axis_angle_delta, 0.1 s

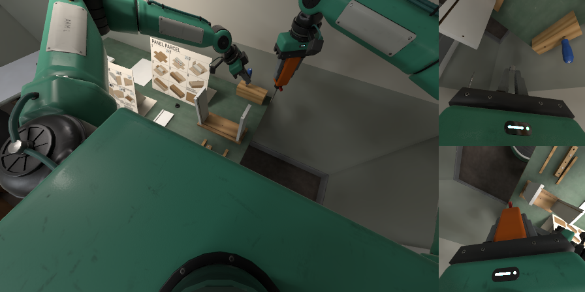R 605 38 421, 0 0 -100, -61 79 0, 42. L 664 177 302, 29 -54 -79, 88 48 -1, 13. Base. Head 28 65. Camera 115 24 774, 37 21 -91, 47 -88 -1

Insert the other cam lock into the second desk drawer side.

right position: -0.3 0.4 0.2; rotation: -0.92 -0.38 0.08 0.3; gripper: 3.2
left position: -0.2 0.4 0.1; rotation: -0.91 -0.42 0.02 0.3; gripper: 0.8
base: 0.1 -0.2 0.0
head: 0.2 -0.1
